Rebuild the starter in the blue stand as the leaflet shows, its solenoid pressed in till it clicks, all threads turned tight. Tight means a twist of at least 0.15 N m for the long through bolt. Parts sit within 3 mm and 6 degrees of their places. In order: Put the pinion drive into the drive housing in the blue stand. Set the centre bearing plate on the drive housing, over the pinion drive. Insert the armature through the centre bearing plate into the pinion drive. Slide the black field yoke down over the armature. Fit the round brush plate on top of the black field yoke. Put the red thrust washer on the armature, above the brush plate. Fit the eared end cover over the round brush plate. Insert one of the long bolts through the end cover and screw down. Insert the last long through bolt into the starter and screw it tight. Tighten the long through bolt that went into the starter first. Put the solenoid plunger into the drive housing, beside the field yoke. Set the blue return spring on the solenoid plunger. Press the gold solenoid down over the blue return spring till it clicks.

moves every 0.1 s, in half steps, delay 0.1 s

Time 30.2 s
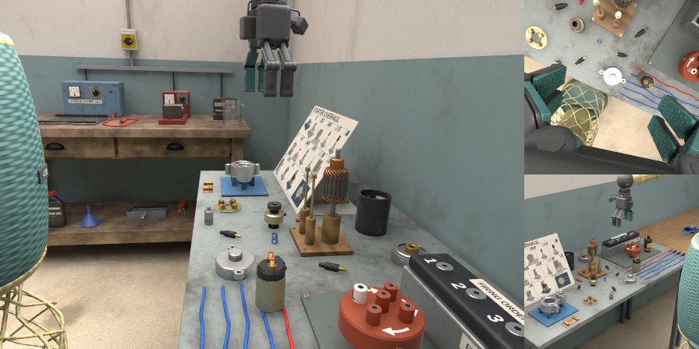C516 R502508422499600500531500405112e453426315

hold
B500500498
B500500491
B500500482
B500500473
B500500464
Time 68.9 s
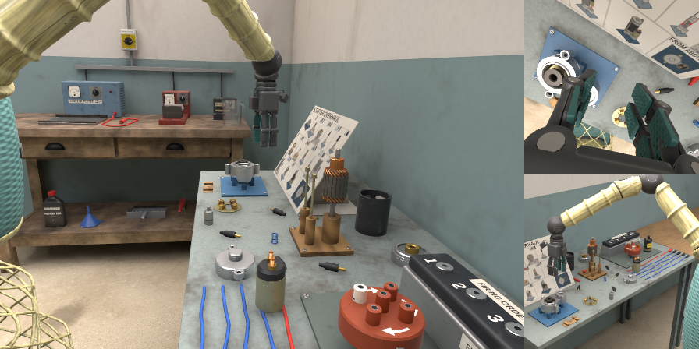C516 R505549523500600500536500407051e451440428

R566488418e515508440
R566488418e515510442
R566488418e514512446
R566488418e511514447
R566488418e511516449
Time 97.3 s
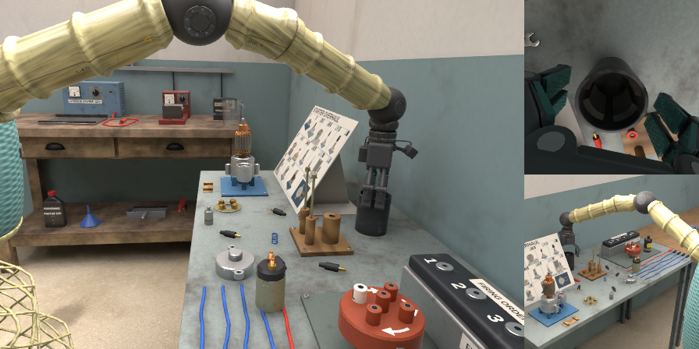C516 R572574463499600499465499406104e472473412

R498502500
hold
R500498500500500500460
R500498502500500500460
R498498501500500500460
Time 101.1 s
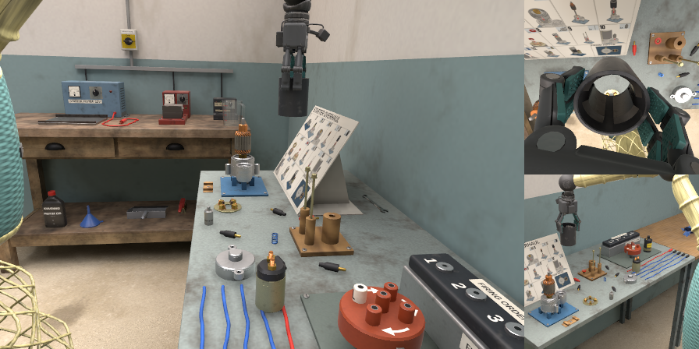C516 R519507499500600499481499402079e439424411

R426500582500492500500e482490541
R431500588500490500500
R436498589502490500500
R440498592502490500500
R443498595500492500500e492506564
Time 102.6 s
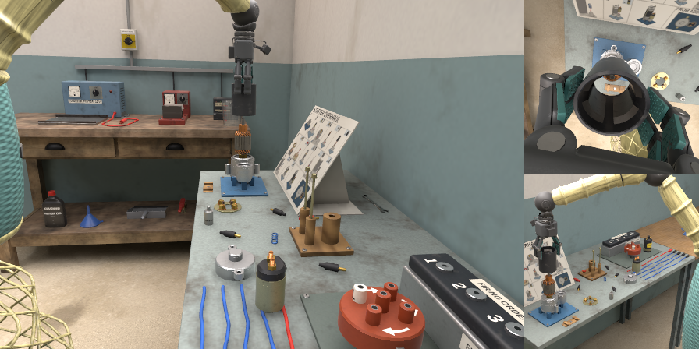C516 R485514548499600499498499400079e429424446

hold
hold
R499512498e512508495
R497536497501500502500e519514499
R499552498e517516504
R499554498e514514510
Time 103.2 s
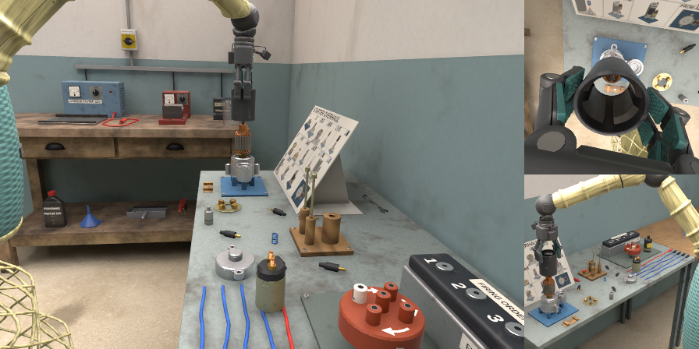C516 R485519548498600500498500400079e431425445

R496542499e510512509
R496530499e508510508
R498526500e506508508
R498528500e508510508
R498536500e510512511
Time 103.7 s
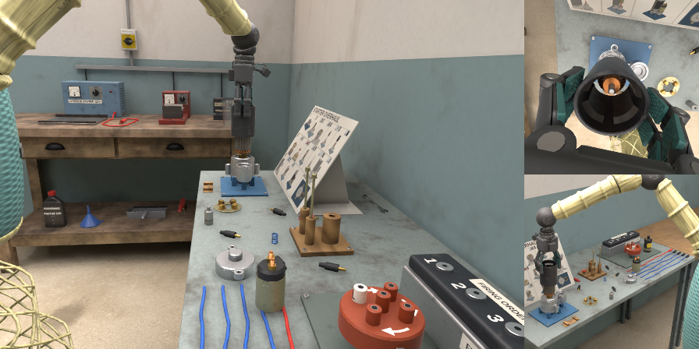C516 R485532548498600500498500400079e434429447

R498544500e511514513
R498548500e513516514
R498546500e513518514
R499534498e510514511
R499520498e506510508
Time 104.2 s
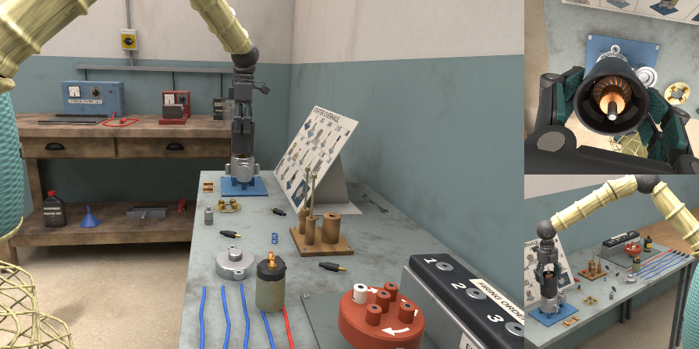C516 R485546548498600500498499400079e438433451

R498510500e505506505
R498508500
R498502500
hold
hold
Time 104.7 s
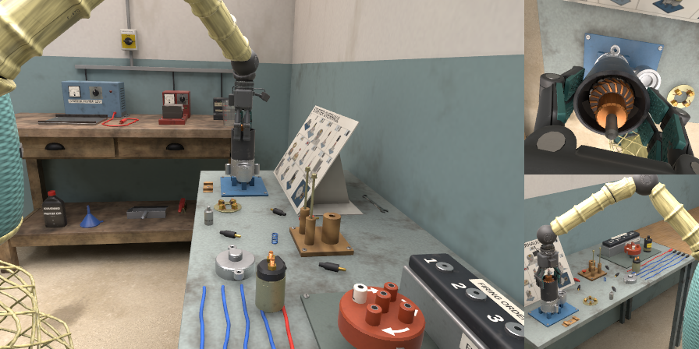C516 R485550548498600500498500400079e439435452

hold
R498498500500500500517
hold
hold
hold
hold
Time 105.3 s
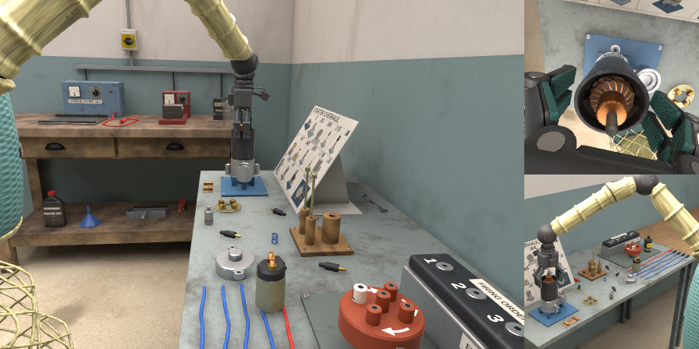C516 R485550548498600500498500400096e439435452

hold
hold
R498476500
R500450500
R499424498
R498414491e482472473
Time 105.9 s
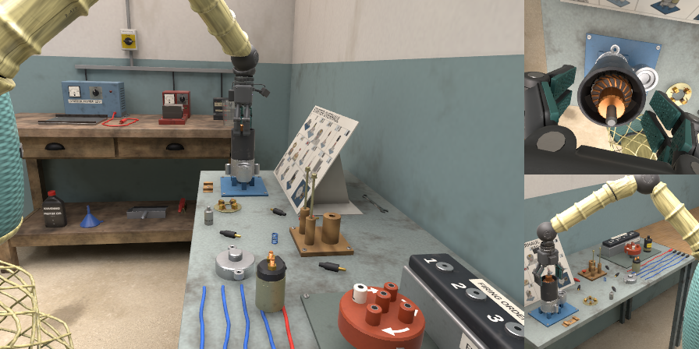C516 R485545547498600500498500400096e437433451

R497422481e484470465
R496440468500500500496e487472462
R493466455498496500500e491474454
R492488440498492500496
R490514423500490500500
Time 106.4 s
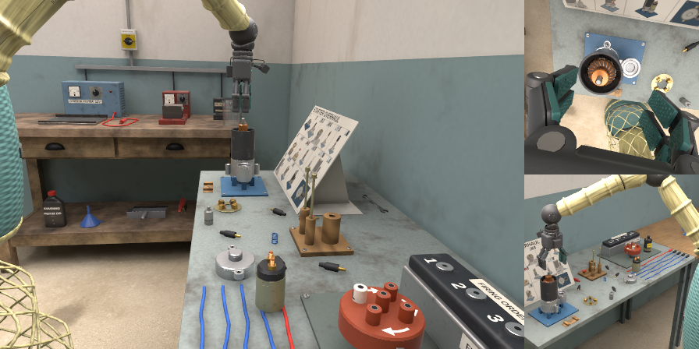C516 R484528541499600500499500400092e433425441

R488532410500488500497
R487546406500488500500
R486550408498490500496e509496430
R486554408498490500500
R488556410500490500497
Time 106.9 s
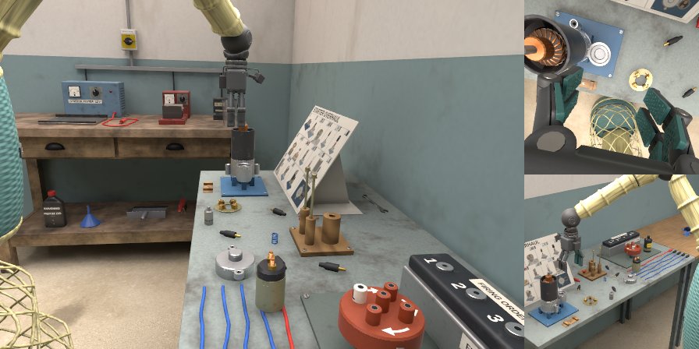C516 R480536517499600500509500400080e434421422

R488564417500490500500
R489572427498490500500e516512463
R491578444e521518481
R494580459498498501500
R494580474500498500500
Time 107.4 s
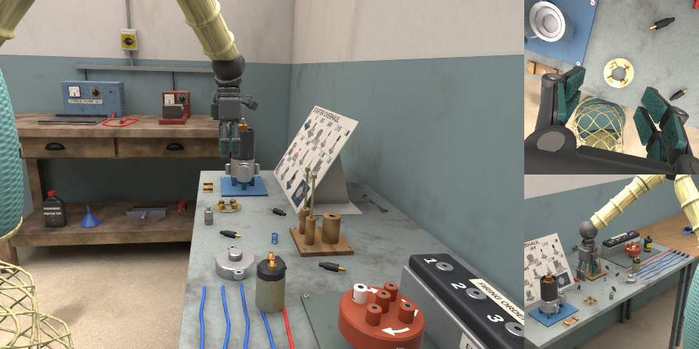C516 R477555496500600500518500402077e438423409

R496584483
R498582491e529530534
R499578498e530532536
R500562500e523526533
R500542500e515518524
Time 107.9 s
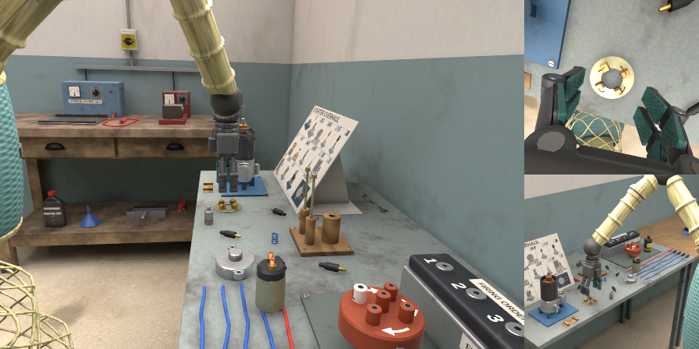C516 R476577492499600499519500402077e445430417

R498518500
hold
R500498500
hold
hold
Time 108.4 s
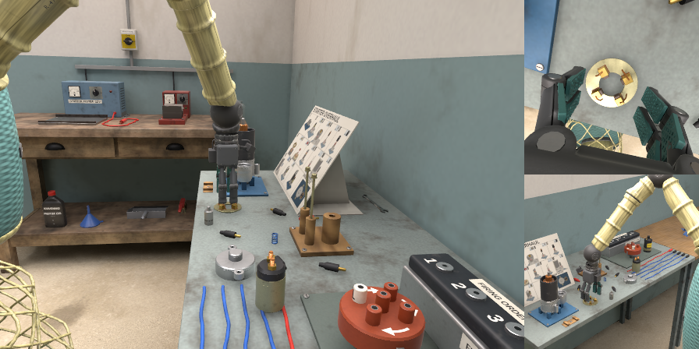C516 R476583492500600500519500402077e447433420

hold
R501514502
R503528503500502502500
R504530501
R502520500
R500508500
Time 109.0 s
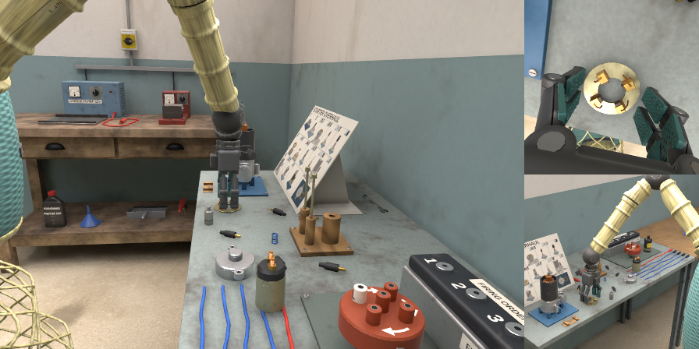C516 R477587492499600499518499402077e449435422

R498502501
hold
R500500500500500500460
R500498500500500500460
R500498500500500500460
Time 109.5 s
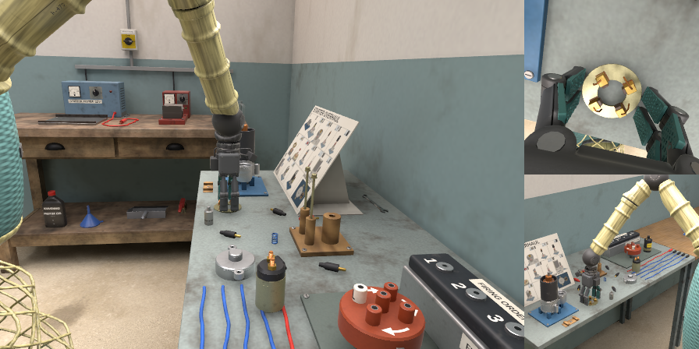C516 R477589492499600499518500402076e449436423

R500500500500500500460
R500500500500500500490
R498500500500500500490
R498500500500500500490
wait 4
R500476502
R500450502e484478473
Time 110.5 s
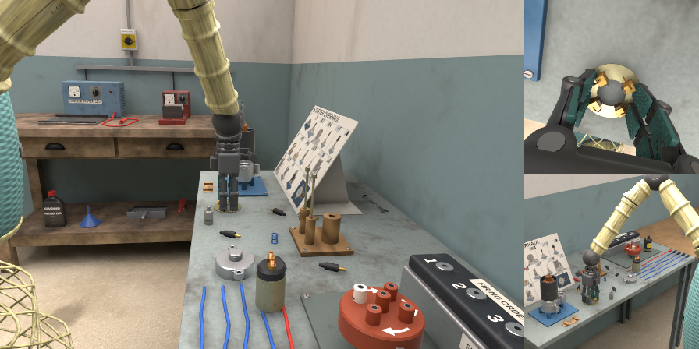C516 R477589492499600499518500402051e449436423

R500420500e474468456
R498402500e467462450
R500392502e463460450
R500390508e464462456
R503394519e469470469
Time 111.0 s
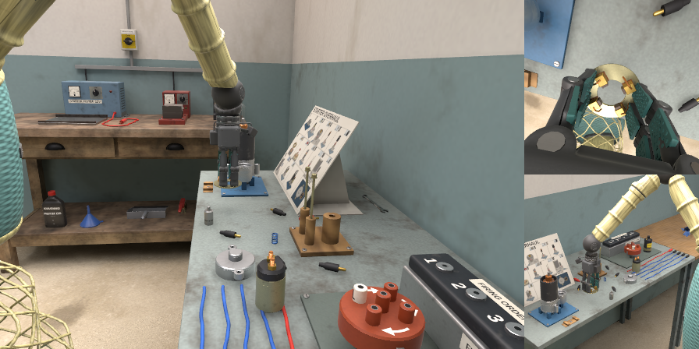C516 R477568492499600500518500402051e442427412

R504398532e472476487
R506408551498502500500e479482509
R508418568
R510432583500502500500
R512444592
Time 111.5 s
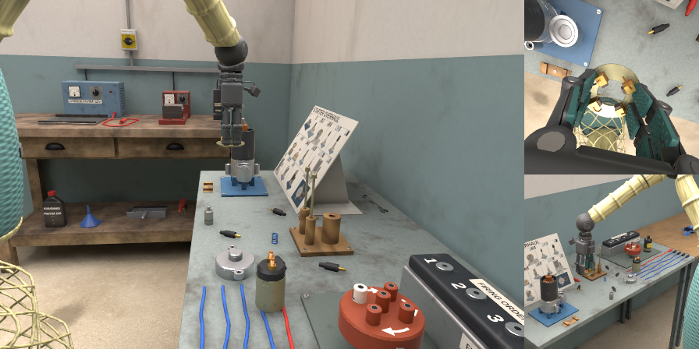C516 R479541503499600499517499401051e435421411

R513452596500502500500e502508566
R513456596e501512570
R511458598500502498500e498514572
R511456598502502499500
R509462587
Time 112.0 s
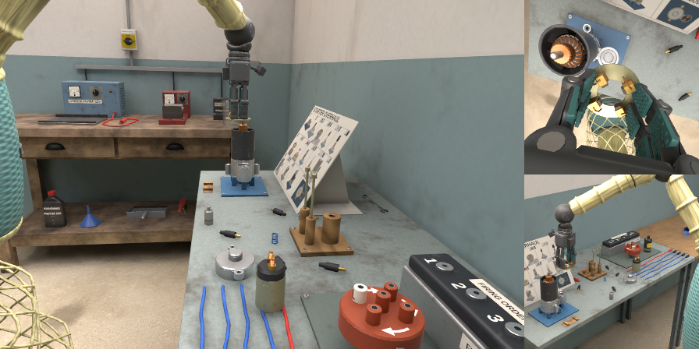C516 R482528529499600498515498401051e434423430

R508472574502502500500
R507494553
R505510536
R501524519500500498500
R500526508
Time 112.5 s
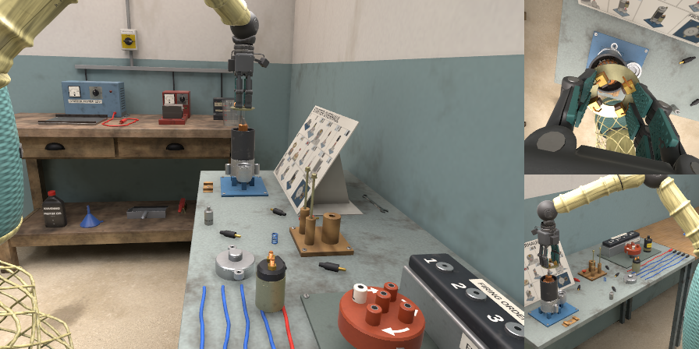C516 R485524547499600499514499401051e434428445

R500518502
R500506500
hold
hold
R500516500
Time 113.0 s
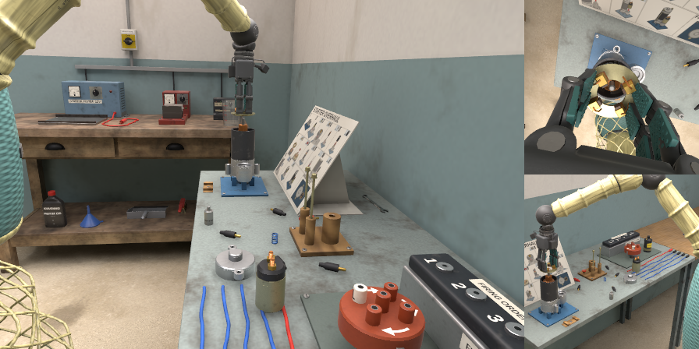C516 R485528548499600499514499401051e435429446

R500532500502502500500e516514500
R502540500e518516501
R502534500
R498524500
R496516499
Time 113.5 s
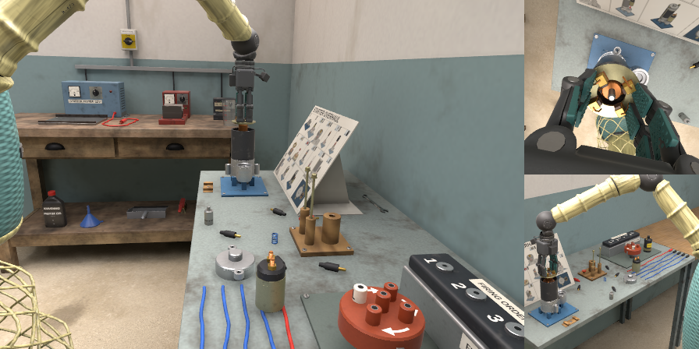C516 R485536548499600500513500401051e437431447

R498512500
R500514500
R500514500
R500512500
R500506500
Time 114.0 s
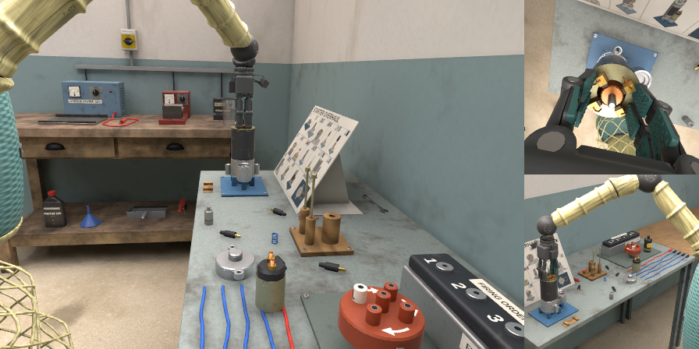C516 R485540548499600500513500401051e438433448

hold
hold
R498502500500500500516
hold
hold
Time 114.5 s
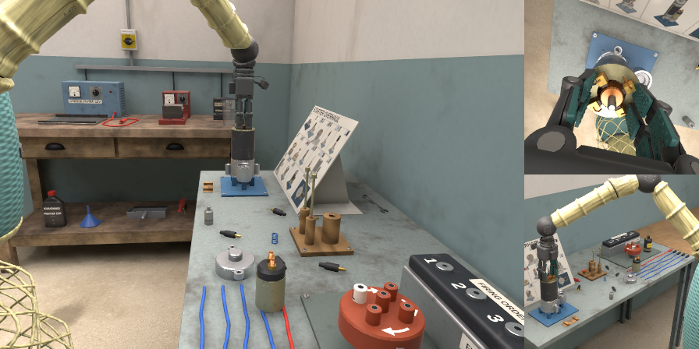C516 R485541548499600499513500401056e438433449

hold
hold
hold
R500476500
R500452500
R504436493
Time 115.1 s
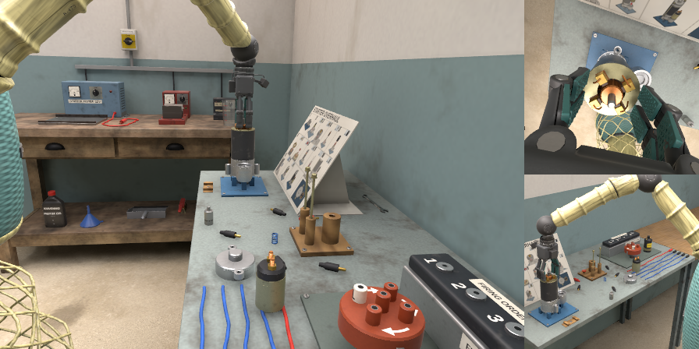C516 R485538548499600500513500401068e438432448

R510438484500498500500e495484472
R514454479500494500500
R517472473500488500497
R524486463500476500500
R532494448500466500494
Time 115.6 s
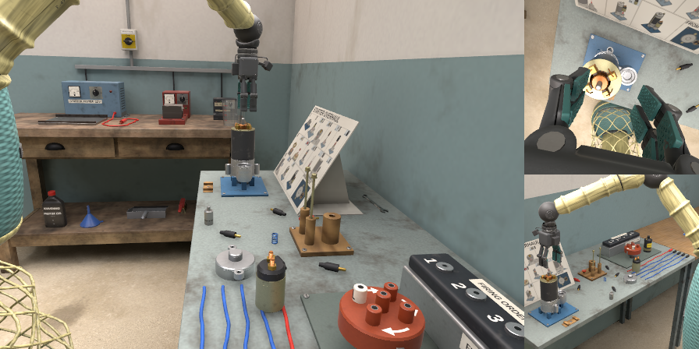C516 R488526542499600500520500402064e437428441

R542506430500460502500e538516431
R550516418500456500500e544524422
R555522413500454500500e543526420
R555522413500454500495e538528423
R555522413498454500500e536530422
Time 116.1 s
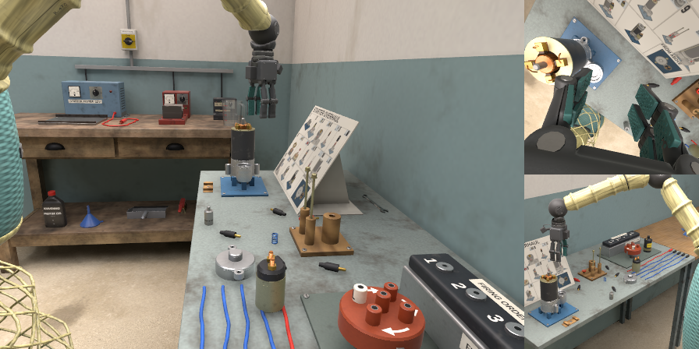C516 R501529522499600500557501418058e446433423

R555522413498456500497e532532423
R555522411500454500500e528534422
R553522412500454500497e525536424
R553522410499454498500e523536425
R555520413499454498500e520538429
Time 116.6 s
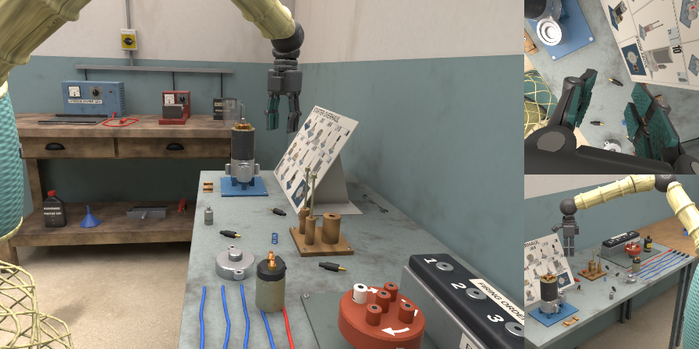C516 R516535498499600500586501449050e455442401

R555520413500454500500e519540431
R555520413500456500494e517540434
R555522413498454500500e514540437
R552526416498454500500e511542441
R546532425500454498500
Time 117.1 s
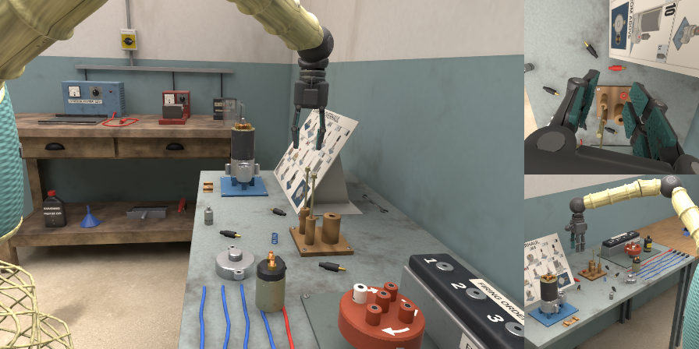C516 R531541473499600500600501490044e460453382

R541536434500456498496
R529534452498464500500
R520534468498474500500
R514540477500486500500
R514550477e510528486
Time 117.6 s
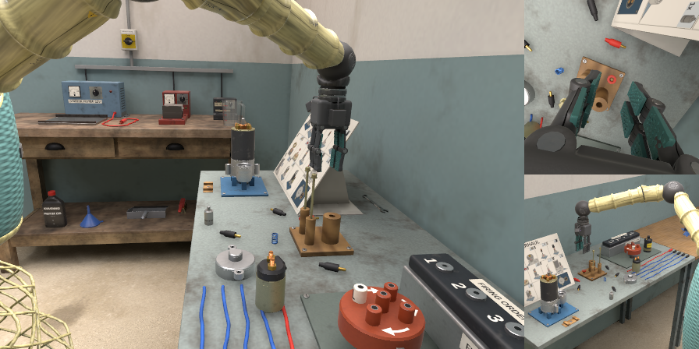C516 R540551459499600500597501523040e462462372

R514566479e513532491
R510578484e515534498
R504582493e514532501
R500578498e515530506
R498560500e511522505
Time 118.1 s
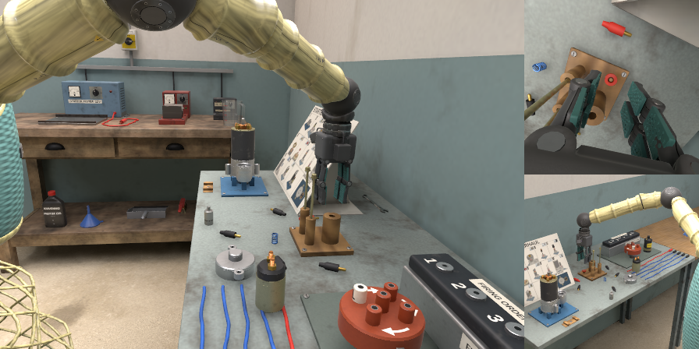C516 R543570455498600500597502523040e466471371

R498540500e507514504
R498518500e504508501
R498504501
hold
hold
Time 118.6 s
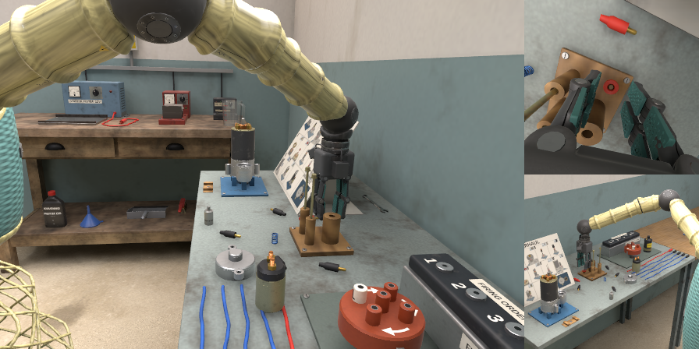C516 R542578455499600500597501523040e468474372

R500516500499500498500
R498532500
R498532500
R500522500
hold
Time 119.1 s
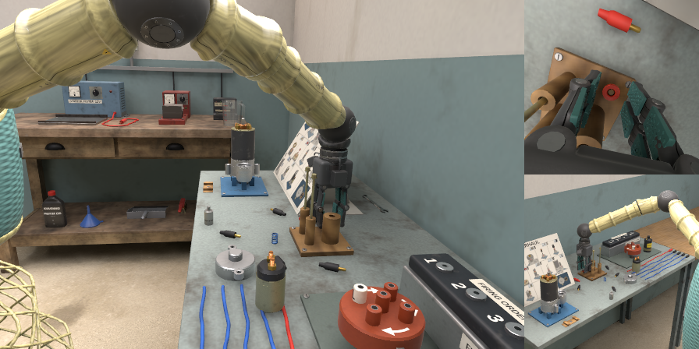C516 R542584454500600499597501523040e469476373

R498500501
R498498501500500500460
hold
hold
hold
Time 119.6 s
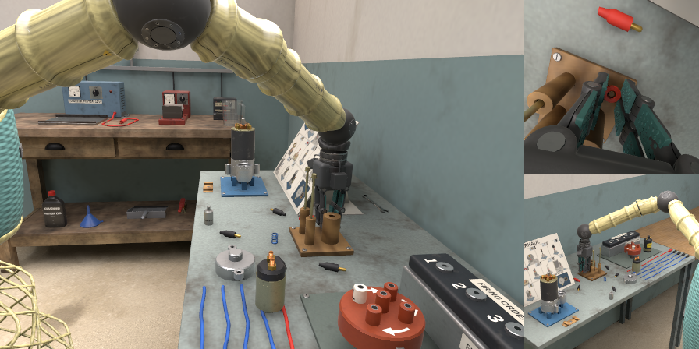C516 R542585454500600499597501523020e469476373

hold
hold
R500474502
R500448502e490484489
R498424501e485476486
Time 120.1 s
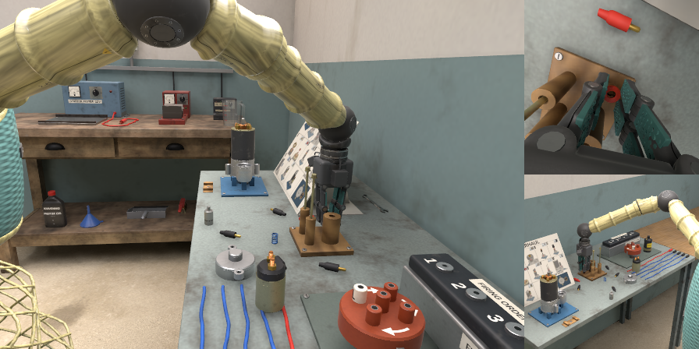C516 R543581454500600500597500523019e468475373

R498412501e483468487
R494402509e481462493
R487398519e481460501
R477408535e484460513
R468420552e488460524
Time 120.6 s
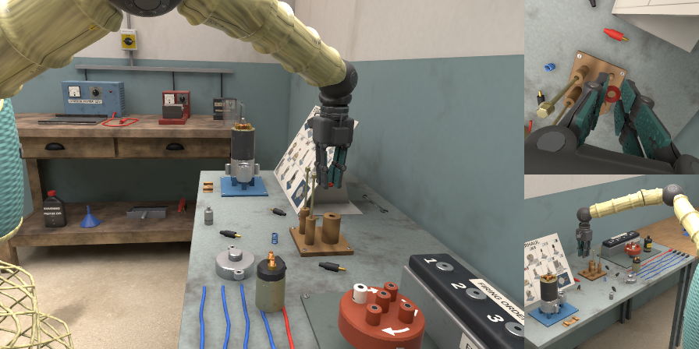C516 R541557457500600500597500523019e464467370

R458438570e491462535
R448456582e493466544
R445466589e496468550
R444474591e497472553
R442478593e496474557
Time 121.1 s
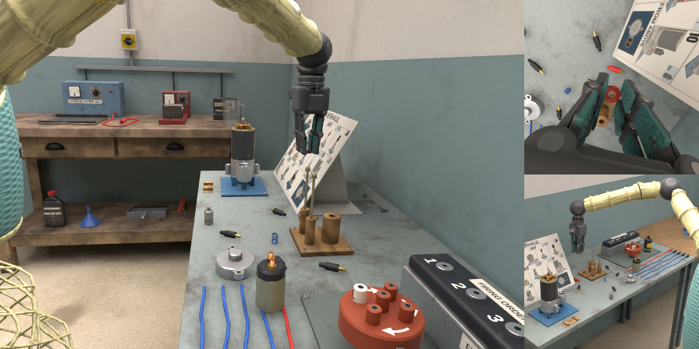C516 R528543478500600499597500523019e461457380

R442480593e496476559
R442478593e495478561
R442478591e495478563
R442478593e492478566
R444480591e489480567
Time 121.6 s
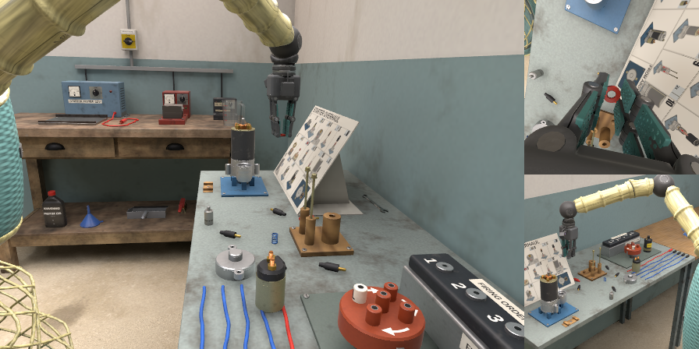C516 R513537503500600499597500523019e460450397

R444478593e489482569
R442478593e487484569
R442478591e484484570
R442478591e484486572
R445478589e482488572
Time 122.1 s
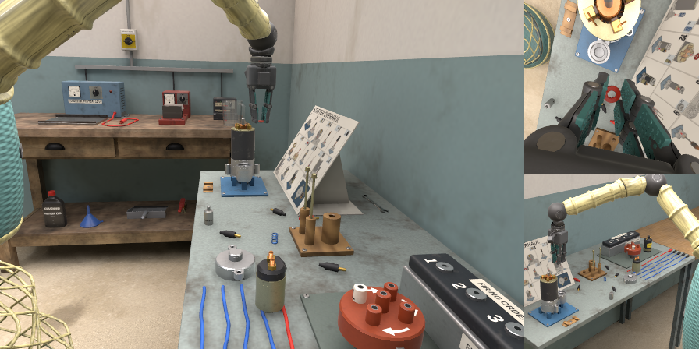C516 R497531528500600499597501523019e457445417

R448480586e482492570
R455486571e485496558
R466492553e487496544
R480506530e494502525
R490514516e501506513
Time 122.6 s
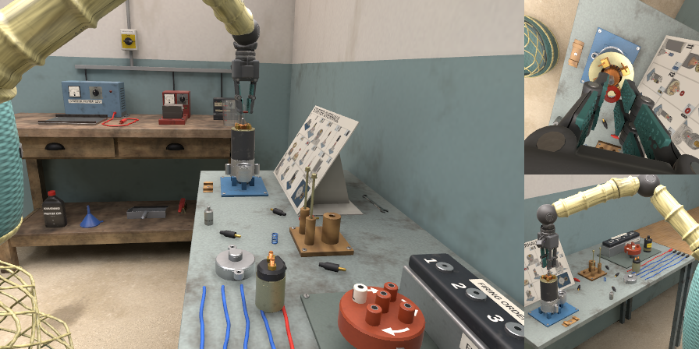C516 R485528547500600499597500523019e452443435

R497512505
hold
hold
hold
R500508500
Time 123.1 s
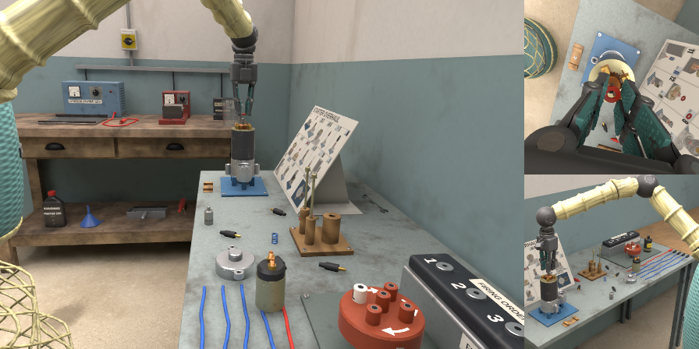C516 R485530548500600499597500523019e452443436

R500516500
R500518500
R500516500
R498518500
R498520500
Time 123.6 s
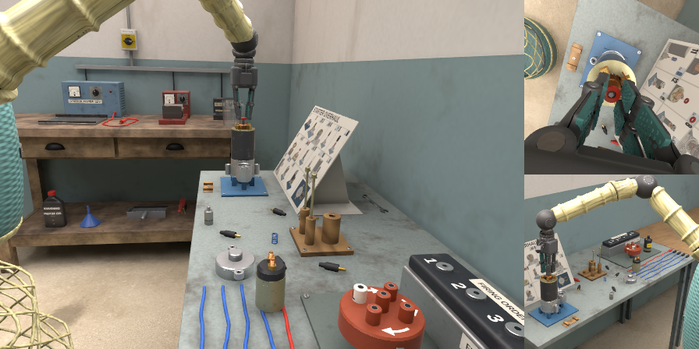C516 R485533548500600499597501523019e453444436

R500520500
R500516500
hold
hold
R500500502
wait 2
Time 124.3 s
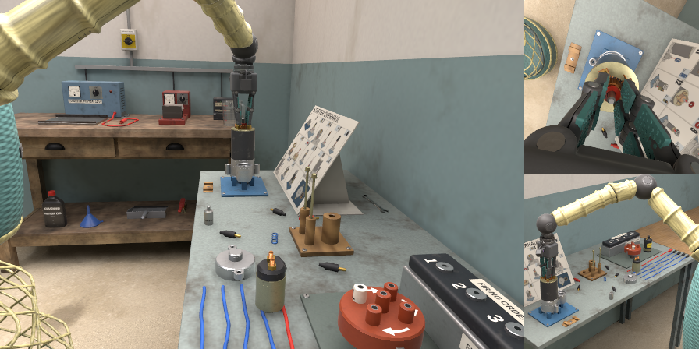C516 R485538548500600499597501523019e454446437

hold
R500500500500500500518
hold
hold
hold
hold
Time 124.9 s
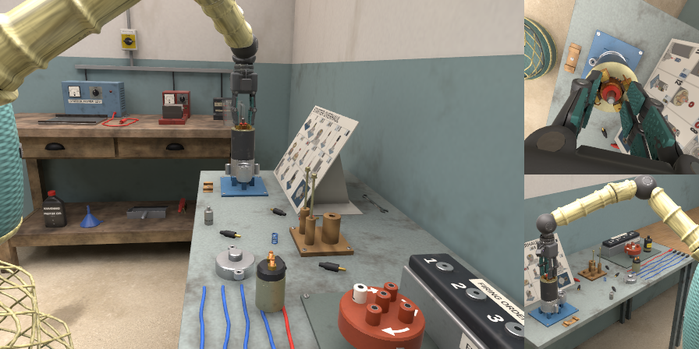C516 R485538548499600499597501523038e454446437

hold
R498480500
R499460496e495488488
R500456485500502500500e495486478
R501470471500506500500e495484470
R502490451500510500500e497484454
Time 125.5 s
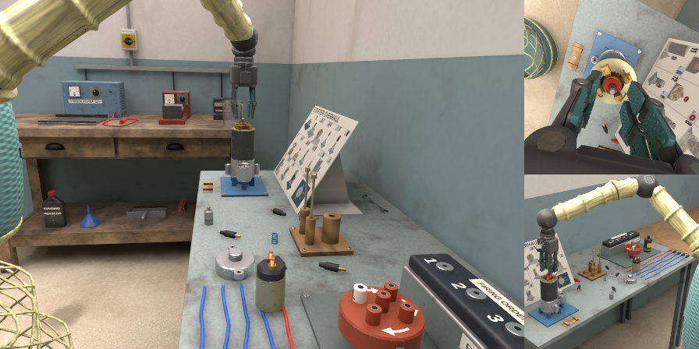C516 R485531546500600499597501523038e453443434

R503506433500514500503e501484440
R503522416500518500500e503488429
R503528406500520500500e502488420
R503534400500522502500e501492416
R503532400500522502500e498494417
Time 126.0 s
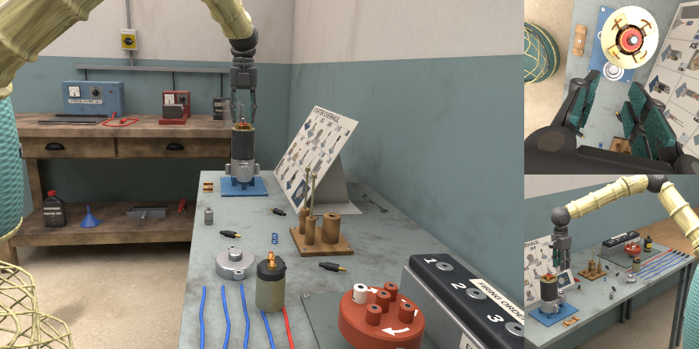C516 R486534527500600500600500509041e453439417

R504532400498520500500e498496419
R504532400498520500503e496498419
R503532400500520500500e491500419
R503532400498520501504e491502419
R504530400498520500500e489504421
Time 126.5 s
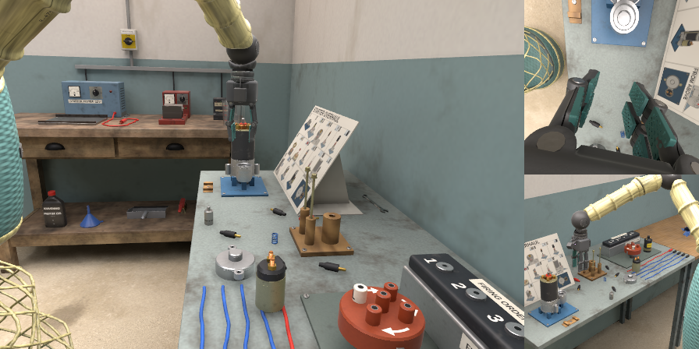C516 R487543500500600500599500489044e451439394

R504532402498520500500e487506420
R503532400500522500500e485510420
R504532400500522502500e483512419
R504532400498520501500e483514421
R504532402498520500503e480516423
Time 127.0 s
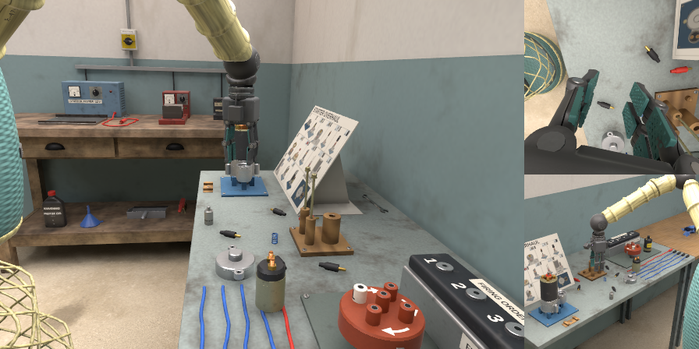C516 R487552472499600500595501470045e448441371

R502532402498520500500e479518420
R503532400498520500503e476522422
R504530400498522500500e472524423
R504532400498522500500e470526422
R504532400498520500500e470528424
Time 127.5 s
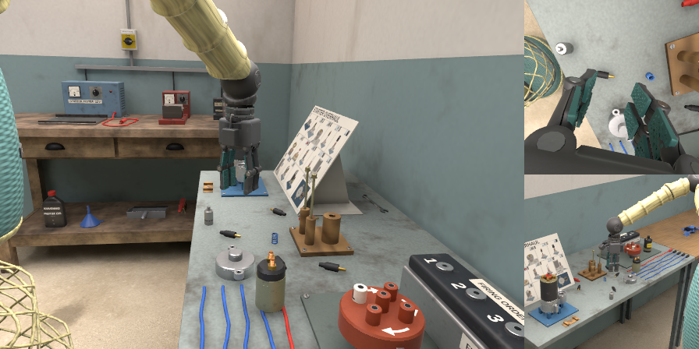C516 R488561445500600500588500452049e441447349

R504530400498520500500e467530426
R504530404498520500500e464530431
R502530410498520501503e466526440
R502528426498516501500e472520454
R503528447498512500500e483514471
